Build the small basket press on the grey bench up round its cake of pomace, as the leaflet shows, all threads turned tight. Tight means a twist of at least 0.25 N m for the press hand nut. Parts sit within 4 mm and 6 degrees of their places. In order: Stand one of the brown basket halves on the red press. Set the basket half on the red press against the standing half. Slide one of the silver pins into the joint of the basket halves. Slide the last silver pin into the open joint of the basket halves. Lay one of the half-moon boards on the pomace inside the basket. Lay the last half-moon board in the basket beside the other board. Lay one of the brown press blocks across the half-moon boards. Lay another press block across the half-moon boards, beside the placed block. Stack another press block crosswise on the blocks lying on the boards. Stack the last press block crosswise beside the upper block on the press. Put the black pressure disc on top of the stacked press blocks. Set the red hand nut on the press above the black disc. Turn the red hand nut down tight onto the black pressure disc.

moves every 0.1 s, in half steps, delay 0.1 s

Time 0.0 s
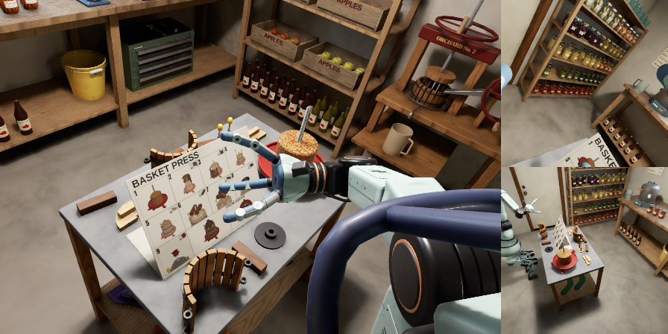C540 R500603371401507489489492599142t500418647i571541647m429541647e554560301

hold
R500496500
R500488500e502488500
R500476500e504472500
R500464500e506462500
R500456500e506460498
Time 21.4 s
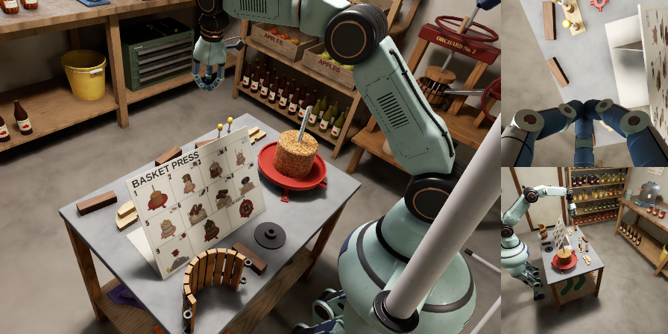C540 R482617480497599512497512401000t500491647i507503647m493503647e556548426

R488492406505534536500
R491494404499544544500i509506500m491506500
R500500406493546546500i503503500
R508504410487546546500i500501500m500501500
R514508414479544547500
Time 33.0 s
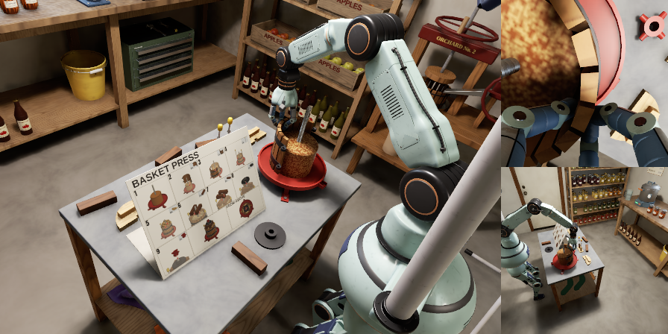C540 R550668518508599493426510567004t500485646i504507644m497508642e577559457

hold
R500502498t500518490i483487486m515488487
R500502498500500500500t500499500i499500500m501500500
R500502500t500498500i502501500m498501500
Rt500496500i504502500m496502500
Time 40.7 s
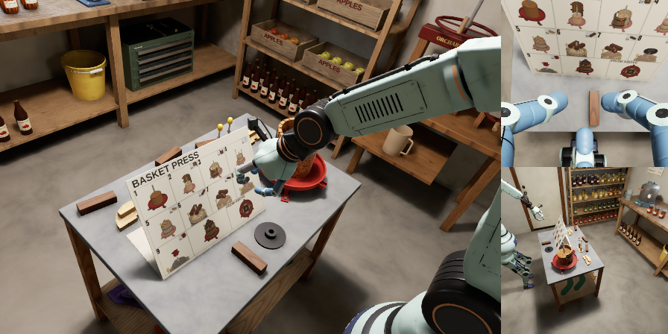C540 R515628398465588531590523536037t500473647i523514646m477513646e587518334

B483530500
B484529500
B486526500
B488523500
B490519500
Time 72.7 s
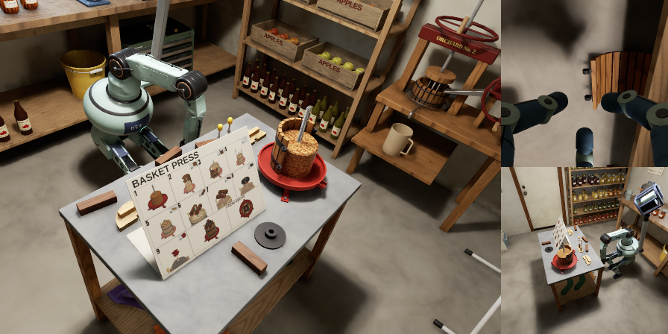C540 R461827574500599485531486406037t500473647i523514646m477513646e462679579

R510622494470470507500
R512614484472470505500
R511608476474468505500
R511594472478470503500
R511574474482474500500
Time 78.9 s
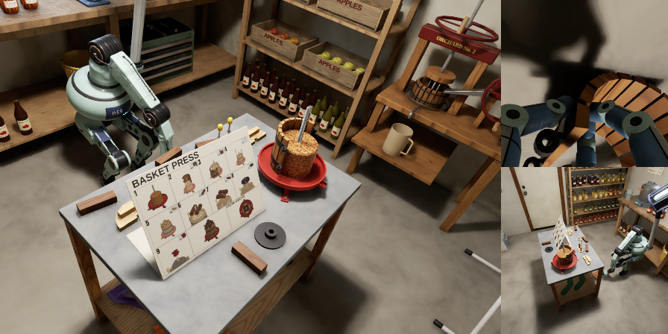C540 R436885584509586449569458441005t500481646i505504646m496504646e415747620

hold
hold
hold
R498494498504500498500
R496488496506500494500
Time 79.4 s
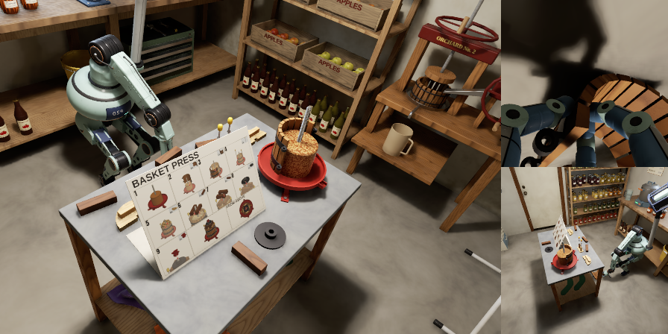C540 R436886584508586449569458441005t500481646i505504646m496504646e416746619

R494484492510502494500
R492482490514502494500
R494480490514502494500
R492478490512502492500
R492478488512502492500t500531480
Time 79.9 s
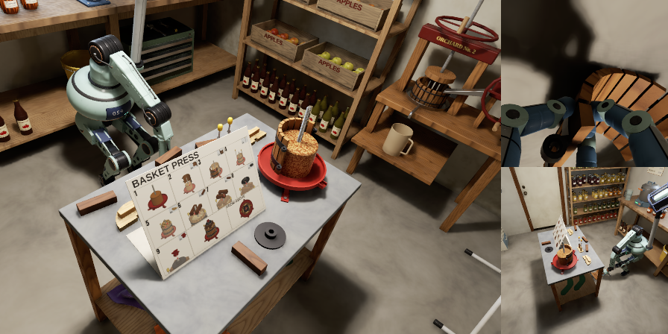C540 R435881583514589457566459437004t500482645i506504646m497504646e418739612

R492478486512504492500
R492478486512504492500
R492476486512502492500m536477460
R490476484512504490500
R490478484512504492500
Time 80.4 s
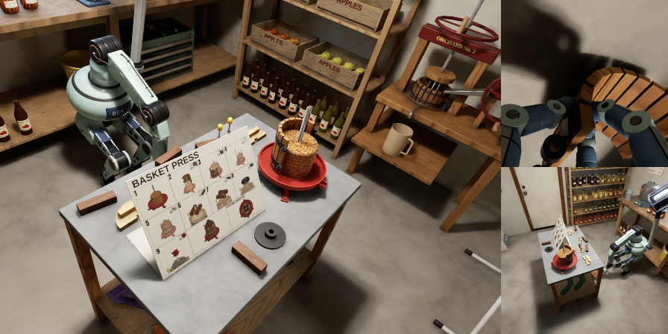C540 R432875580520592467562462431004t500482645i506504646m497504646e417731602

R488480484512504492500
R488480482510504492500
R488480482510504492500
R487480480512504492500
R486482482512504494500m536477459
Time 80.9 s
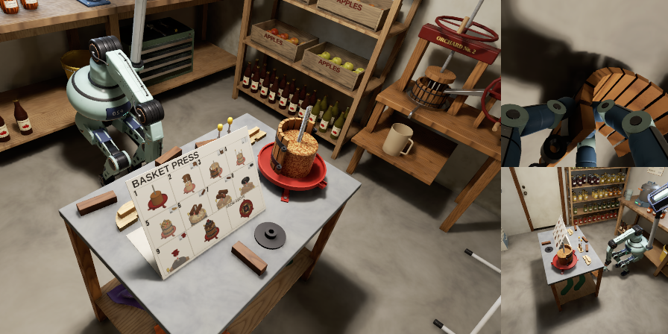C540 R429870576527594477557465425004t500483645i506504646m496504646e413725592

R486482482510504494500t500530481
R487484480510504494500
R485486480510504494500
R485486480510504496500
R485486478510504496500
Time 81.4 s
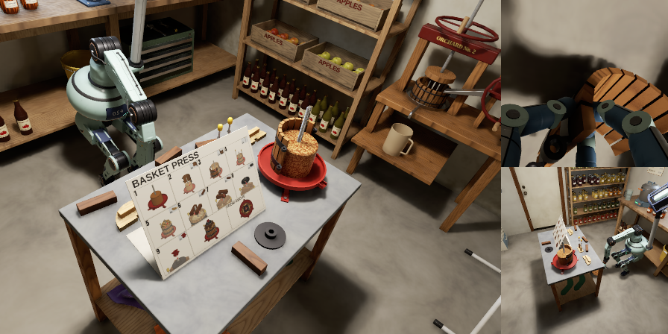C540 R425866571531594486552471420004t500483645i505504646m496504646e407721584

R487488478508502496500
R487490480508502496500m537477459
R485490480510504496500
R485490480510504496500
R487492480508504496500
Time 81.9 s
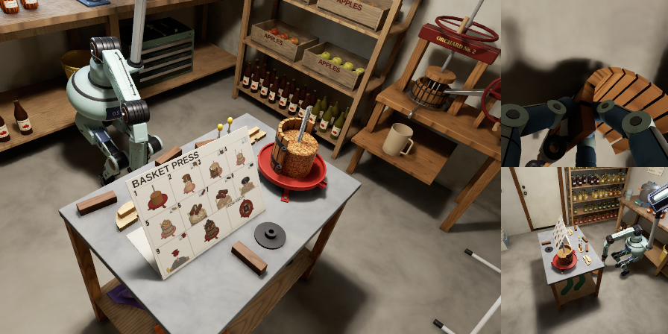C540 R421863566535594495549477416004t500483645i505504646m496504646e400718578

R485494480508504498500
R485494478508502498500
R485494478508502498500
R487496480508502498500
R485498478508504498500
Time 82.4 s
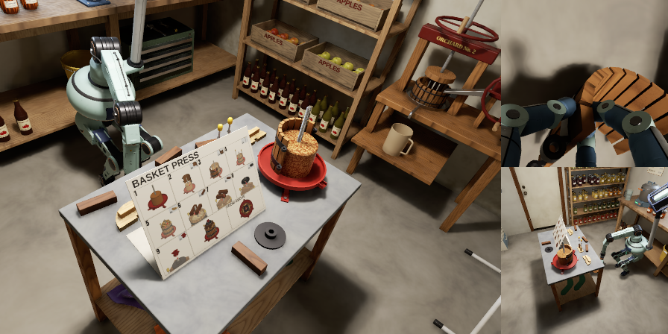C540 R418861561537593502547483413004t500483645i506504646m496504646e394717574

R485500478508504498500
R485500478508502500500
R485500478510502500500
R483502476510504500500
R483504474510502500500
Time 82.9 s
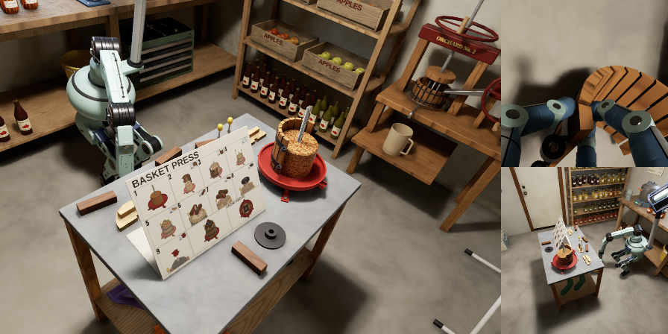C540 R414860556539592509545490411004t500482645i506504646m497504646e388719572

R483506474510502500500
R481506474510502500500
R483508474512502500500m535477460
R483510472512502500500t500532480
R485514472510502500500t500533479m533478462
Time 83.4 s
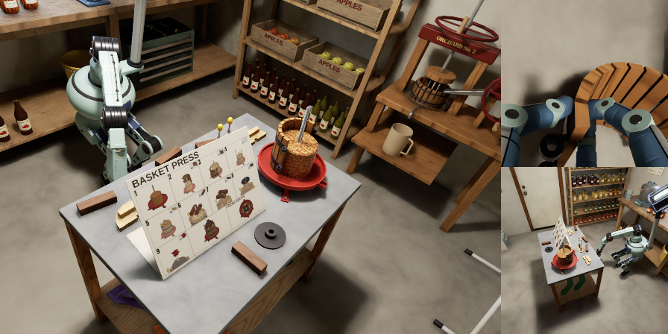C540 R409861550540590519544499410005t500480646i508502646m499503645e380725571

R487516478506502502500m533478461
R492516486504502502500m532479463
R500514492
hold
R504512498m530481465
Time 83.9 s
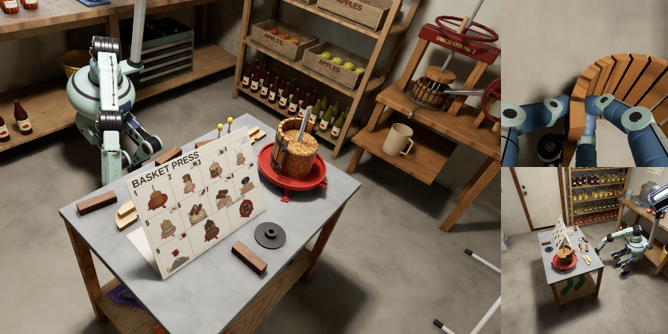C540 R405861545540588525543506410007t500479646i510499646m502501643e374731573

hold
hold
R508504504502502498500
R512498514504504496500
R521498529508506492500
R527498543512510490500i460482460m530479464
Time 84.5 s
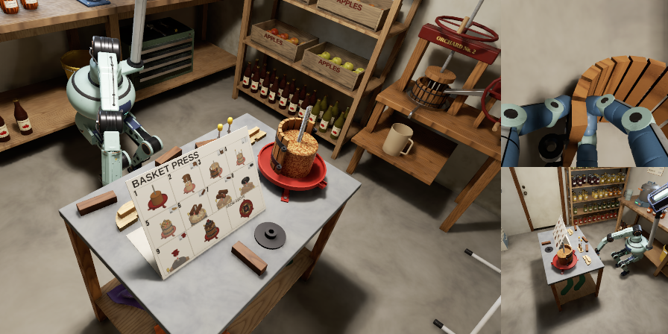C540 R407861547542587526541507409006t500480646i510501647m502502643e375731573

R527498551514512488500
R527498551514512486500
R525500549514510486500
R525500547516510486500
R523500543514510486500
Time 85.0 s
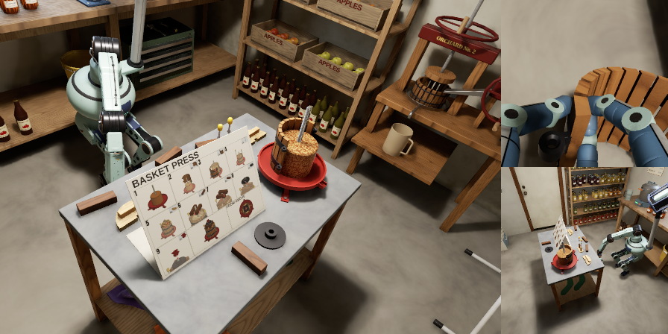C540 R414861560555578530532513406007t500480646i510501647m503502643e377731574

R521504543514508484500
R519506542516508484500
R519504540516508484500i459482460
R521506539514508486500m529478464
R521510539512510490500
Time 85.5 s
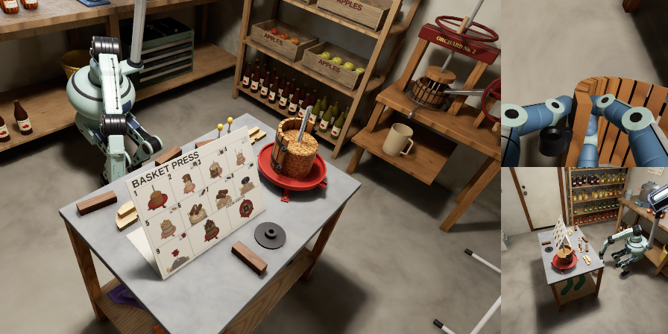C540 R421862571567566534527521406007t500480646i511501647m503503643e377738578

R517516532510508496500t500532480
R511520526508506500500
R506512514m528478466
Rt500533479m527478466
hold
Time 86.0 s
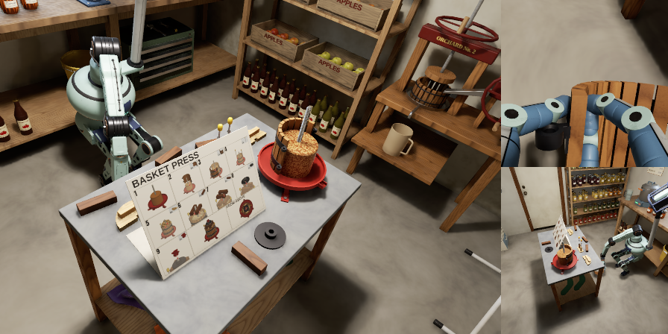C540 R424865578570563533522525406008t500480646i511500647m504502642e378743582

hold
R492498494502500502500t500529483i462485467m522480474
R484494488502502506500t500526486i465487473m519482479
R478492485500504508500t500524488i468489476m516483483
R474490483500504508500t500522489i470490479m514484485
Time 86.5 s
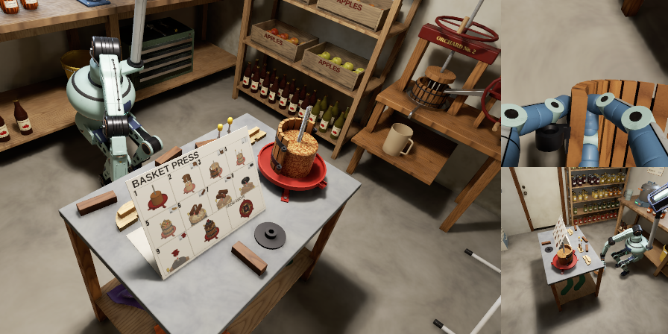C540 R422865576569564533521526406008t500480646i512499647m504502642e378742581

R474490483500504510500t500521490i471491480m513484486
R474490483498504510500t500520490i472491481m512485487
R474492483498504510500t500519491i473491482m512485488
R474494483500504512500i474492483m511485488
R472496483500502512500t500518492m511485489
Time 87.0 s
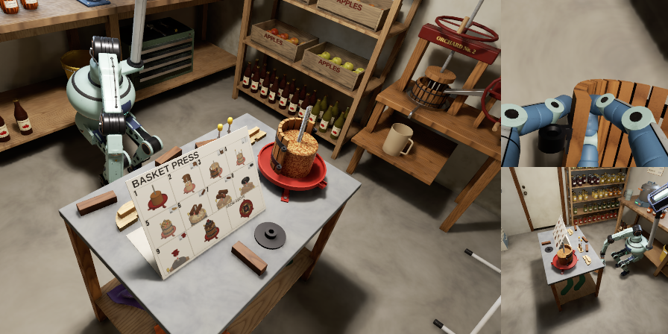C540 R415862572565570530515526405008t500480646i511500647m503503642e376735576

R472498483498502510500i475492484
R473498481498502510500
R474500483498504512500
R476502485498504510500t500518492m511485489
R478502485500502508500
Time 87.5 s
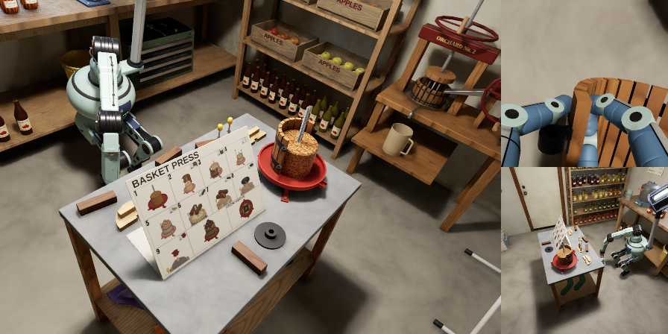C540 R407862567558577527510527404008t500480646i511500647m503503643e374731573

R486502488500500506500
hold
hold
Rt500521489i472490480m514483485
R502498502t500531481i462485466m524478472
R508488510500500498500t500534478i459483460m527477467
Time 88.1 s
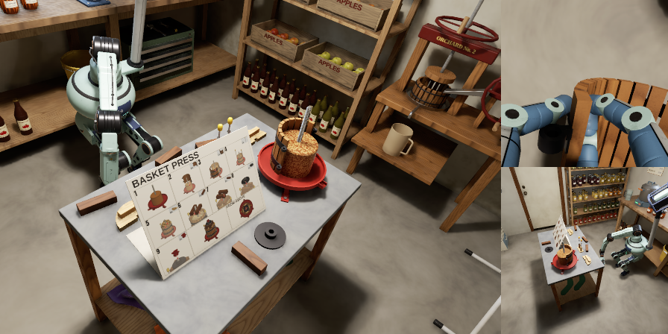C540 R405863565555579528509527404008t500479647i511500647m503502643e373730572

R517474522502498496500m527477466
R521464531504496494500
R525460535504496492500
R529462541504496490500t500532480
R533466545504494490500m528476465
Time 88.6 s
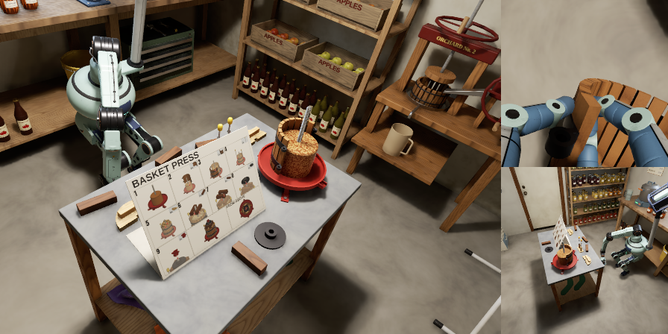C540 R409856572558576530512529405006t500481645i510501647m502503643e378724570

R537474551504494490500
R542484557504494488500
R544492559504494486500
R544498563504492486500
R544500563506492486500t500531480
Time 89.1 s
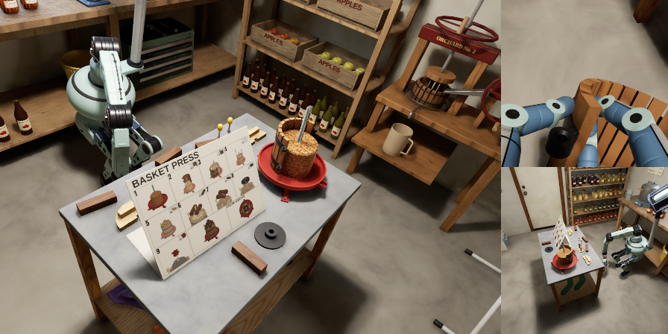C540 R421850587564568536520531407005t500481645i510501647m502503643e386722573

R544500563506494486500
R544500563504494486500
R544500563504492486500
R544500563506492486500
R544500561506494488500m529476464
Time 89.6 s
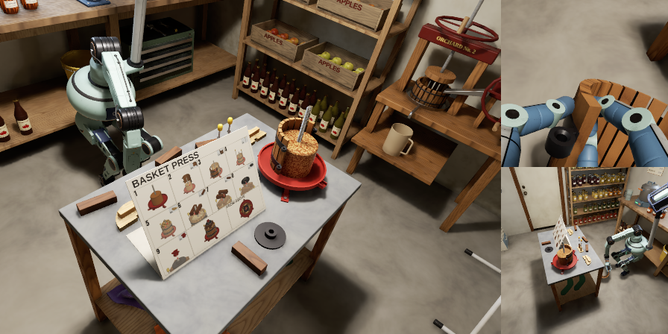C540 R433851605569557544531532410005t500481645i510501647m502503643e395729580

R542502559504494488500
R539502555504494486500
R537504553504494488500
R535506549504494488500
R533508547504496488500
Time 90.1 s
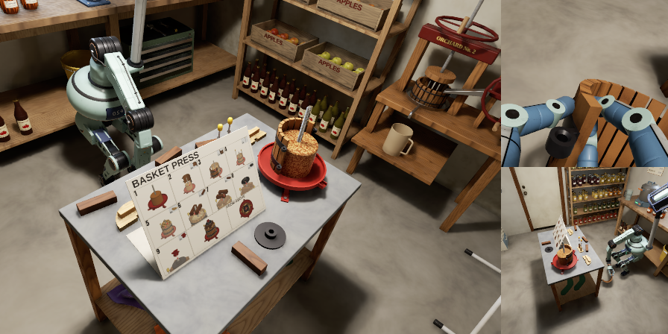C540 R445852621572547551540532414005t500481645i510502647m502503643e403735591

R531508543504496490500
R529508541502496490500
R529510539502496490500
R527508535502496492500t500531481
R521506531502496492500
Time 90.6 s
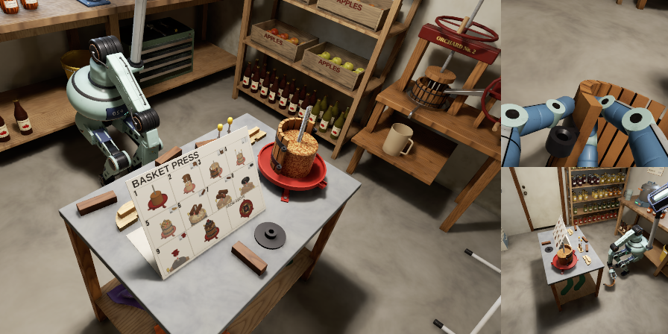C540 R455854633573539556547531417005t500481645i510502647m502503643e406743601

R513502520
hold
hold
hold
R500498498500500498500
R498500498
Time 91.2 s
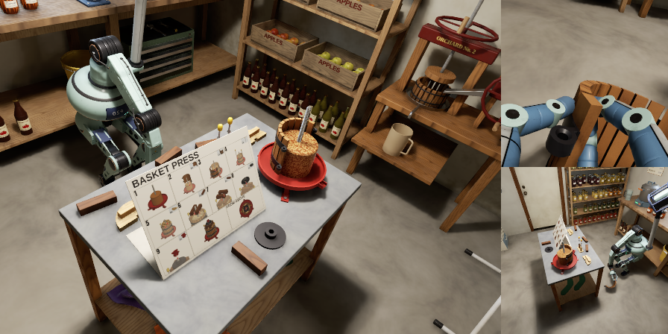C540 R458855638573536558549531419005t500481645i510502647m502503643e407746606

R490504494498496496500
R482508490496494494500
R478510489496494494500
R476510489494492494500
R474510487492492496500
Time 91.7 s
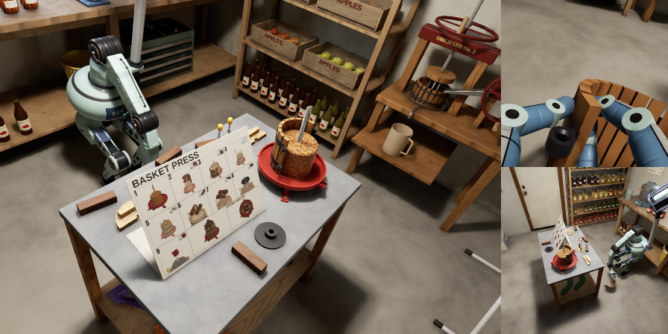C540 R454856636572534560553528420006t500481645i510501647m502503643e404749605

R476510487490492496500
R476510487490492496500
R476510487492492498500
R478512485490492498500
R480512485490492498500
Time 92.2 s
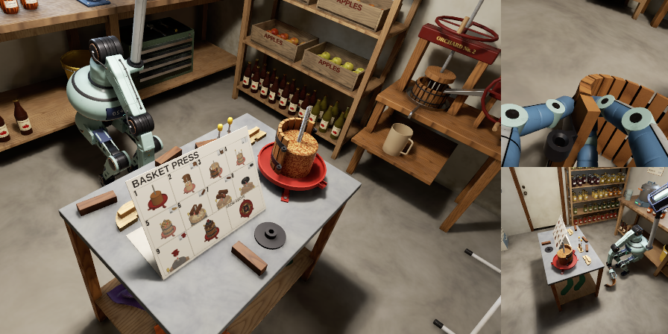C540 R447859633568536564561520423006t500481646i510501647m502503643e399750602

R480512485490494498500
R480512485488494498500
R480514485488494498500
R482514484488494498500
R482514484488496498500
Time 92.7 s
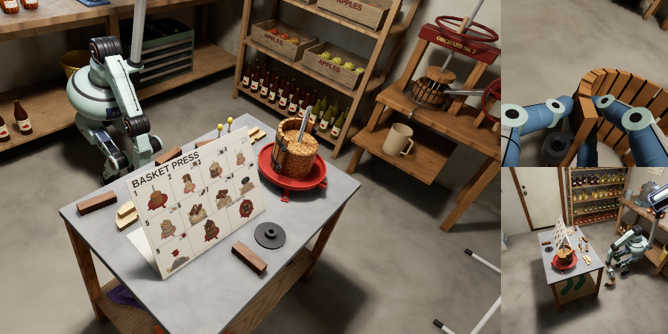C540 R441861629565539565567512427006t500481646i510501647m502502643e395751600

R484514484488496500500
R486514486488496500500
R488514488490496500500
R492510494t499532480i459482460
hold
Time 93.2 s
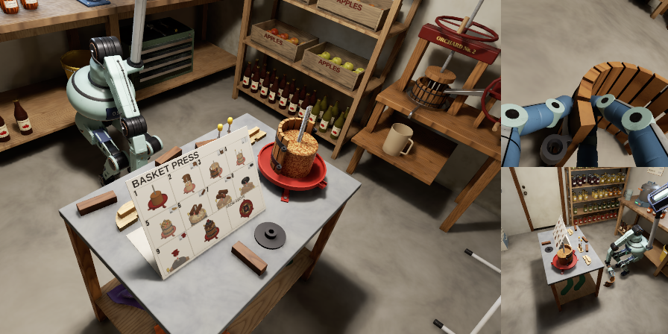C540 R437864625562544565570505429006t500480646i511501647m503502642e392752598

hold
R502508492498500506500t500526486i466485472m524483475
R504508484498502512500t500509496i487494493m509493493
R504506482496502514500t500499500i501500500m499500500
R504506484494502514500t500497500i502502500m497501500
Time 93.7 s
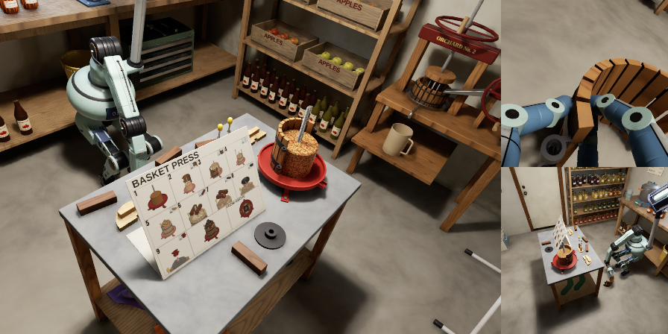C540 R436865623561546565570507429008t500480646i511501647m503503642e392751597

R502502486496502514500t500496499i503502499m495502500
R502498488496500512500t500487499i513511498m479510502
R502498492t500486500i513512498m479509503
R502498496t500492500i509510499m481508503
R500498500t500502500i502504500
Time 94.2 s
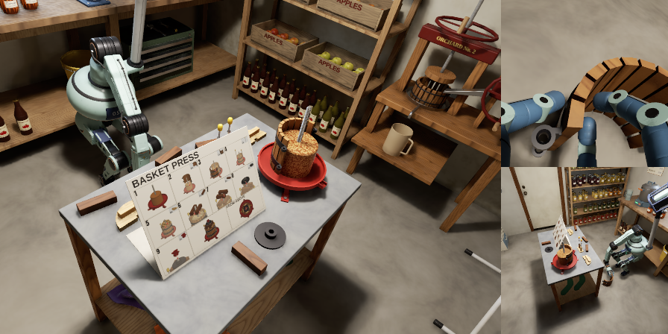C540 R437866619556554563569512428032t500467646i522509646m488510644e395747595

Rt500508500m495502501
R500498500
hold
R500500500
hold
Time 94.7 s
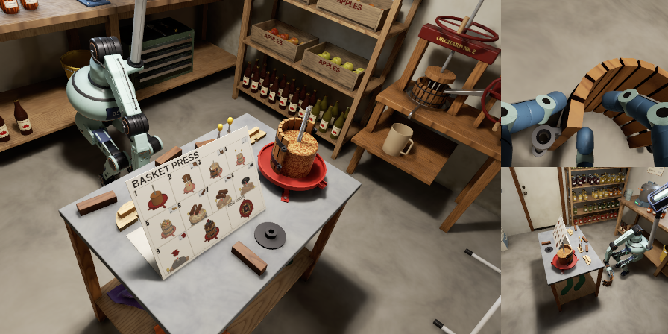C540 R437865619556554563569512428038t500472646i524513646m478514646e395746594

hold
R498494502
R496486504
R498478502500498500500
R500472500498494498500
R502464498494482492500
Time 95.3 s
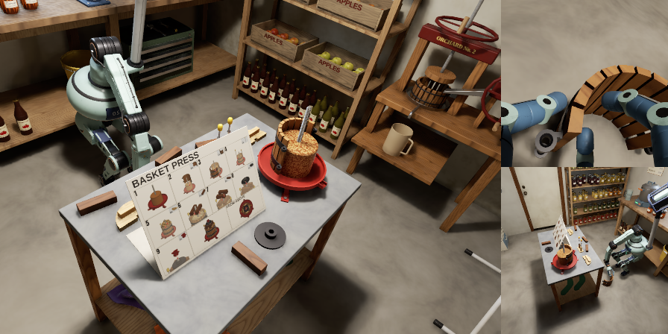C540 R436862620556554563569511429038t500472646i524513646m478514646e397743592

R502458498492472486500
R504460498488464482500
R504466496484460482500
R506472494482460482500
R510474494479460481500
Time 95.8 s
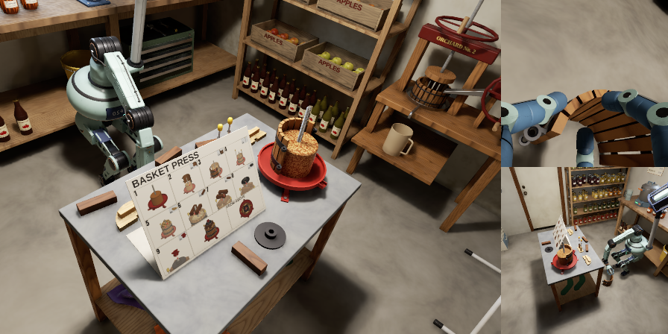C540 R437852619543556571588493452038t500472646i524513646m478514646e403732588

R512474496477462481500
R516474496475466481500
R520476499472470483500
R520478503470474487500
R520480507468478489500
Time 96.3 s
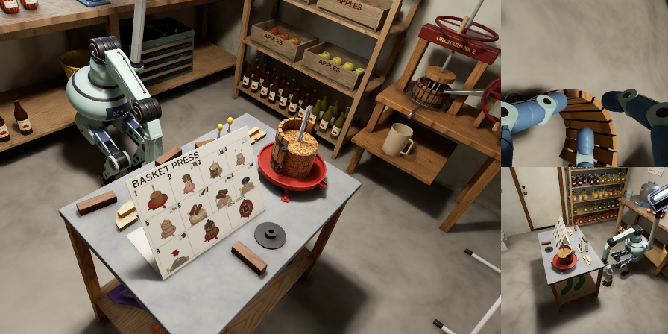C540 R441845618531567567594470487038t500472646i524513646m478514646e412720588

R520482509466480491500
R518482512464478493500
R518486514466476493500
R522488515466474495500
R524492515464472497500
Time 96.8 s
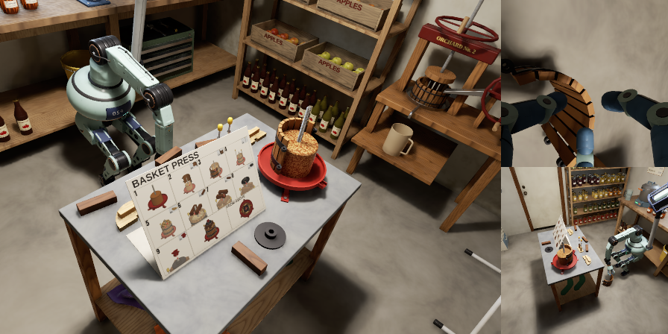C540 R446841621524584549591463518038t500472646i524513646m477514646e423703594

R527494519464470499500
R531498521466468499500
R531502519468468499500
R529508519468468503500
R526514515468466505500
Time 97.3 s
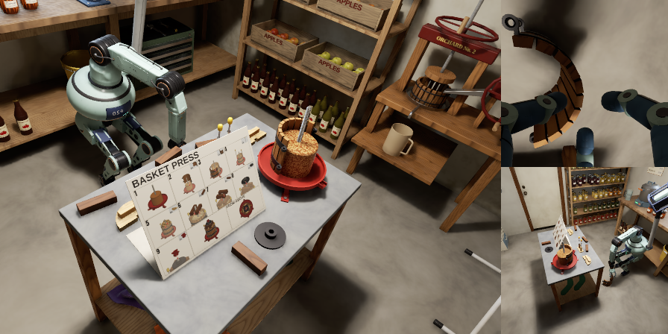C540 R453841625515596525580474555038t500472646i524513646m477514646e434695608

R522520511470466507500
R520526509472466509500
R518532508472466511500
R514534504476468513500
R510534504480470513500
